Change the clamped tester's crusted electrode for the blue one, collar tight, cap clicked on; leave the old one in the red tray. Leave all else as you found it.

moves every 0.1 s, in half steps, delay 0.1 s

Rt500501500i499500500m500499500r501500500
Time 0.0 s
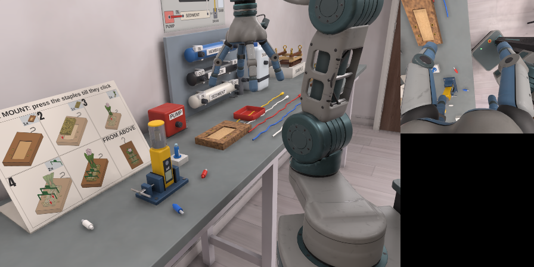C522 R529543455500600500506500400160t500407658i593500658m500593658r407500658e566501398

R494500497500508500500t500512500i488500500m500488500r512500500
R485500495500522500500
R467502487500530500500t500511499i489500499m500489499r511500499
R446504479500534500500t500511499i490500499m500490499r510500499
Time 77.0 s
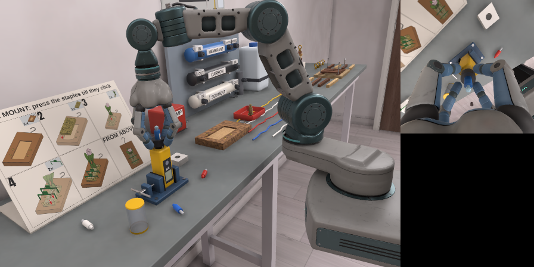C522 R467573431500600500588500452044t500469658i531500657m500531657r469500657e538507444

hold
hold
R501500501500496500500t500505500i496500500m500496500r505500500
R501500501500494500500
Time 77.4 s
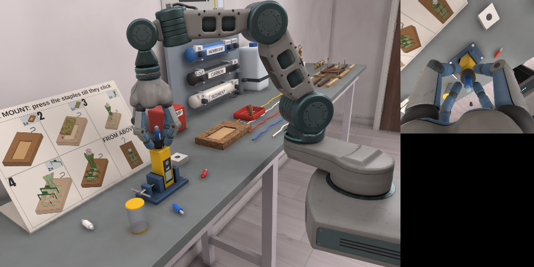C522 R467573431500600500588500452044t500469658i531500657m500531657r469500657e538508444

R503500500500498500500t500505500m500496500r505500500
R503500500500512500500t500505500i496500500m500496500r505500500
R500500500500550500500i496500500m500496500r504500500
R500500500500588500500t500500499m500496500
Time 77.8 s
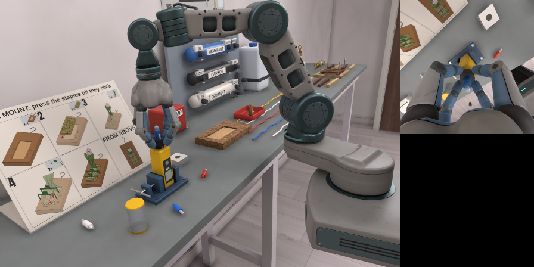C522 R467573431500600500587500451033t500474658i527500657m500527657r474500657e538507444

R500500500500606500500t500503498i498500499m500498499r503500498
R500500500500608500500t500508496i491500496m500491496r510500495
R500500500500610500500t500513495i485500493m500485493r517500492
R500500500501610501500t500513495i484500492m500483492r518500492
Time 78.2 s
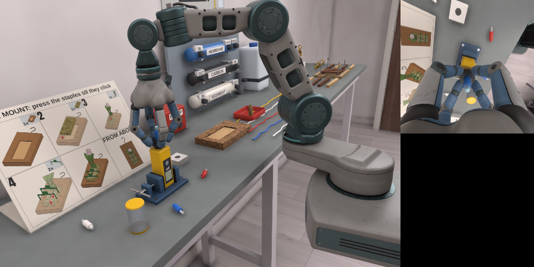C522 R467574431500600500534500406030t500476657i525500657m500524657r476500657e538507443

R501500499500608500500
R501498499500608500500
R500498500500608500500i485500493
R500498500500610500500
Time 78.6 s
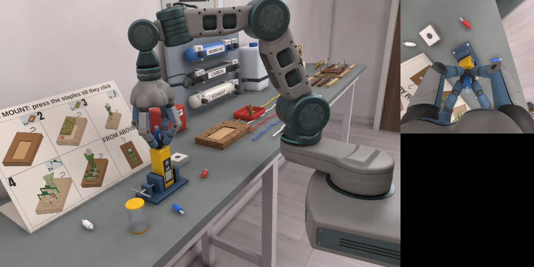C522 R467574432500600500456500410028t500477657i524500656m500524657r477500657e539505442

R500498500500610500500e497502500
R499498499500608500500
R500498500500608500500
R499498499500610500500
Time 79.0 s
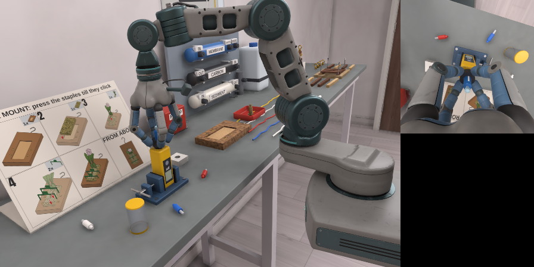C522 R467574432500600500405500470028t500477657i524500656m500524657r477500657e539505441

R499498499500610500500
R500498500500608500500
R500498500500608500500
R500498500500608500500
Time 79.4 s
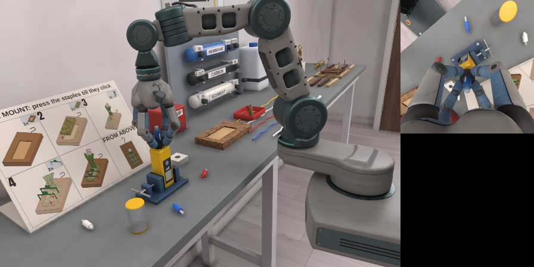C522 R467574431501600500412500548028t500477657i524500656m500524657r477500657e539504440

R500498500501610501500
R499498499501610501500
R500498500500608500500
R500498500500608500500
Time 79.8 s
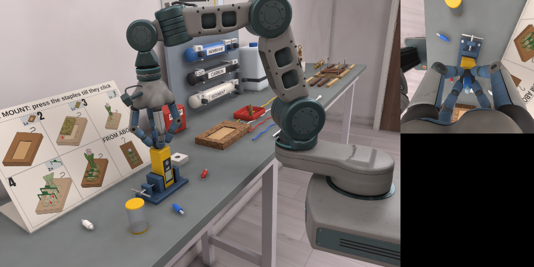C522 R467574431500600500474500597028t500477657i524500656m500524657r477500657e539504437

R500498500501610501500e503498494
R500498500501610501500
R500498500500608500500
R500498500500602500500t500508496i489500495m500488494r513500494
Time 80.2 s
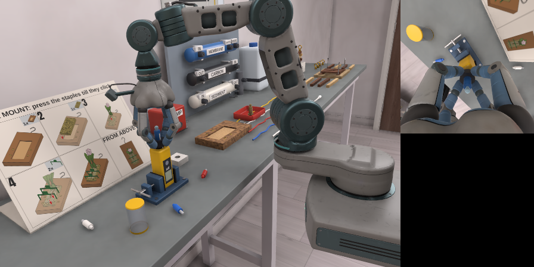C522 R467574431500600500552500586028t500477657i524500656m500524657r477500657e539503436

R500498500501568501500t500503499i496500498m500496498r504500498
R500498500501532501500t500499500i501500500m500501500r499500500
R500498500500506500500t500497500i503500500m500503500r497500500
R500500500500486500500t500495500i505500500m500505500r495500500
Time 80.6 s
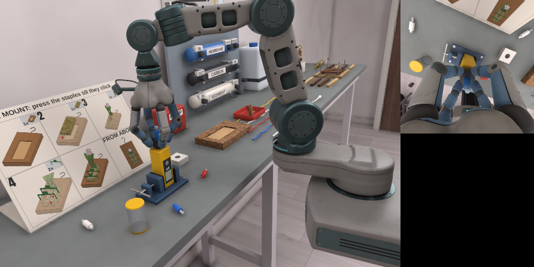C522 R467574431500600500587500549030t500476657i525500656m500525657r476500657e539503434

R500500500500448500500t500493500i507500500m500506500r493500500
R500500500500412500500t500495500i504500500m500504500r495500500
R500500500500394500500i502500501
R500500500500392500500
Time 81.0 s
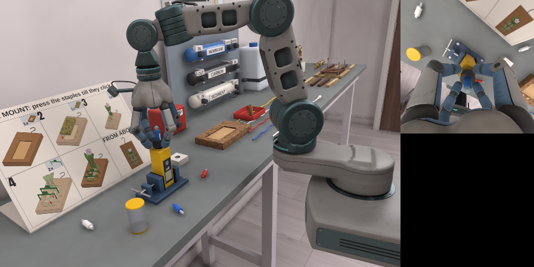C522 R467574431500600500565500576043t500469657i531500657m500531657r469500657e539503435

R501498501500392500500
R501500501499390499500
R500500500499390499500
R500500500500392500500
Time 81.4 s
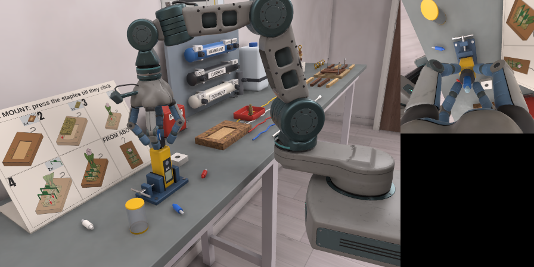C522 R467574431500600500490500600044t500468657i532500657m500531657r469500657e539503437

R500498500500392500500
R501500501500392500500e498506515
R500500500500392500500
R500500500500392500500
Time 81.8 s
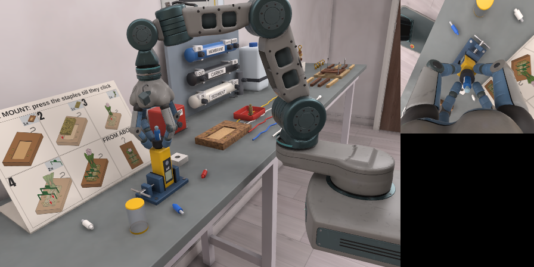C522 R467574431500600500422500562044t500468657i532500657m500531657r469500657e539504439

R499500499500390500500
R500500500500390500500
R501500501500392500500
R500498500500392500500
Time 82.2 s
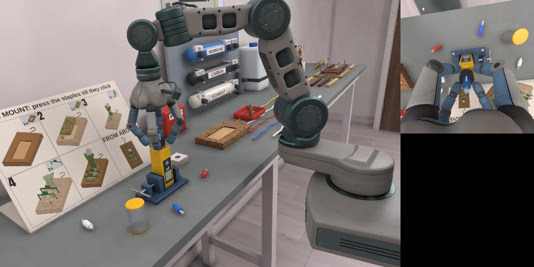C522 R467574431500600500401500486044t500468657i532500657m500531657r469500657e539505441

R499500499500392500500
R500500500500392500500
R500500500500390500500
R500500500500392500500
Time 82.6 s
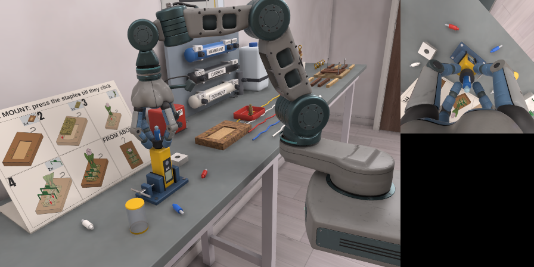C522 R467574431500600500441500419044t500468657i532500657m500531657r469500657e539505442

R500500500500392500500
R501498501500392500500
R501498501500392500500
R500500500500390500500
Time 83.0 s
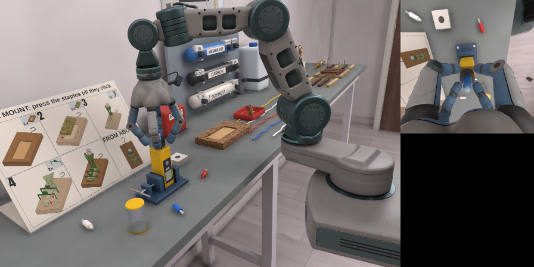C522 R467574431500600500517500402044t500468657i532500657m500531657r469500657e538506443

R500500500500390500500
R500500500500398500500
R500500500501434501500
R500500500501474501500
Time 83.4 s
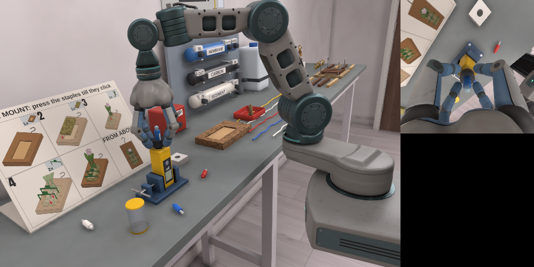C522 R467573431500600500582500443044t500468657i532500657m500531657r469500657e538507444

R500500500500494500500
R500500500
hold
hold
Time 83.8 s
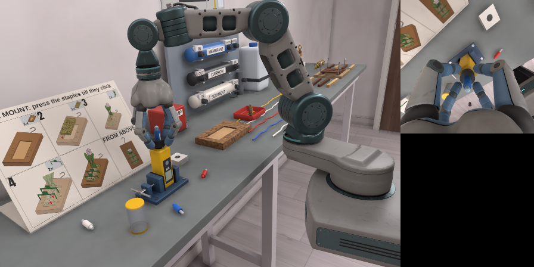C522 R467574431500600500589500454044t500468657i532500657m500531657r469500657e538507443

R500500500500496500500t500504500i495500500m500491500r504500500
R500502500500494500500
R500502500500498500500t500504500i495500500m500496500r504500500
R500502500500512500500t500504500i495500500m500501500r504500500
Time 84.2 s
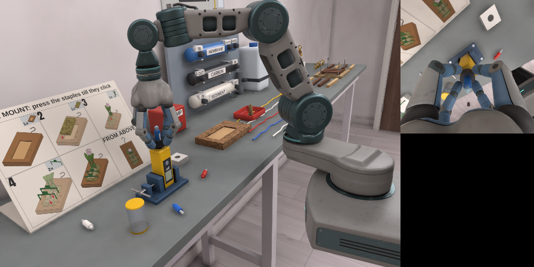C522 R467574431500600500590500456034t500472657i528500657m500525657r472500657e538507443

R499500501500550500500t500504500i495500500r504500500
R500500500500588500500t500504500i499500500r504500500e501502501
R501500499500606500500t500503499i494500497m500493498r505500498
R501500499500608500500t500506496i486500493m500486494r511500494
